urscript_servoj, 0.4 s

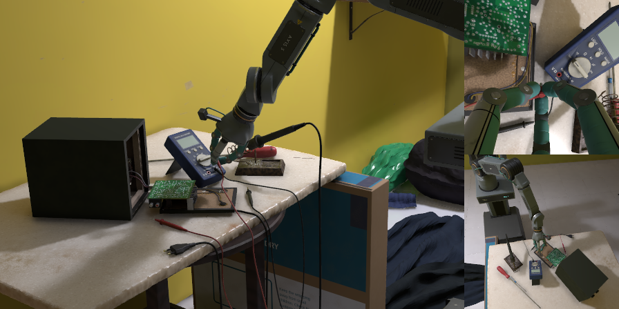R joints -31 61 87 102 -22 16, 682 283 104, 57 -3 -82, 12 -99 12, 5, tips 0 -11 146, 8 5 146, -10 5 147. Torso joints 497. Camera -391 1762 760, 54 -77 -33, -83 -56 -4
servoj([-0.5451, 1.0610, 1.5167, 1.7841, -0.3828, 0.2757])
rq_move(245)
set_thumb([0.000, -0.011, 0.146])
set_index([0.008, 0.005, 0.146])
set_middle([-0.010, 0.005, 0.147])
set_torso([0.497])

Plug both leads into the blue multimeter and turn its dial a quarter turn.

servoj([-0.5004, 1.1595, 1.3514, 2.0745, -0.4853, 0.1386])
rq_move(255)
set_thumb([0.000, -0.002, 0.142])
set_index([-0.003, 0.001, 0.140])
set_middle([0.001, -0.002, 0.140])
